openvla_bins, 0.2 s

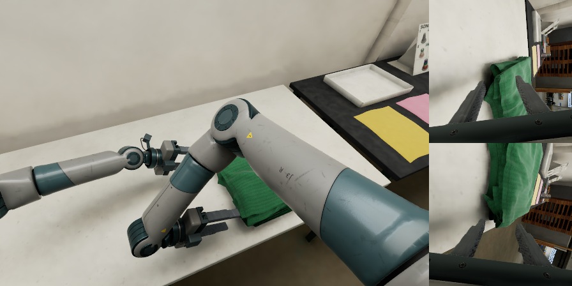R 45 238 649, 81 6 58, 44 -72 -54, 65. L -52 61 805, 82 6 58, 43 -72 -54, 65. Base. Head 0 48. Camera 737, 0 -67 -75

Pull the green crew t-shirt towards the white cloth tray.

135 127 135 132 136 121 130 137 131 132 132 135 122 130 128 128 128 128 128
